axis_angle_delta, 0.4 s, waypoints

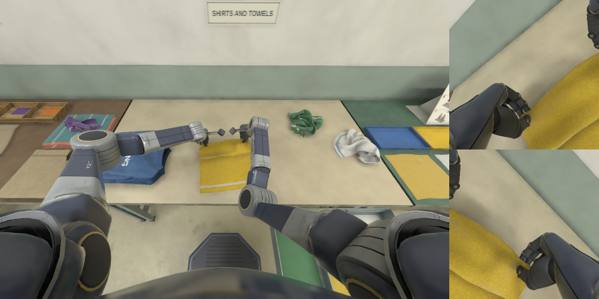R 632 -105 864, -6 -1 -100, 98 19 -6, 6, tips 16 40 122, 20 60 125, 3 61 125, -13 55 122, -28 57 109. L 603 104 862, -7 -1 -100, -99 -8 7, 1, tips 16 -43 122, 21 -59 125, 4 -59 125, -12 -55 122, -28 -57 110. Base. Head 0 54. Camera 107 1 1514, 58 0 -82, 0 -100 0

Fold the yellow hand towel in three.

right position: -2.3 -0.5 3.7; rotation: 0.30 -0.90 -0.32 0.8; gripper: 0.0; thumb: 0.0 1.1 -0.4; index: 0.0 -0.8 -0.3; middle: 0.1 -0.5 -0.2; ring: 0.0 -0.1 0.0; little: 0.0 0.0 0.0
left position: -2.2 -0.2 4.0; rotation: 0.46 -0.89 0.07 1.0; gripper: 0.0; thumb: 0.1 -1.0 -0.4; index: -0.1 0.9 -0.3; middle: 0.0 0.4 -0.2; ring: 0.0 0.0 0.0; little: 0.0 0.0 0.0
base: 0.0 0.0 0.0
head: 0.1 0.0
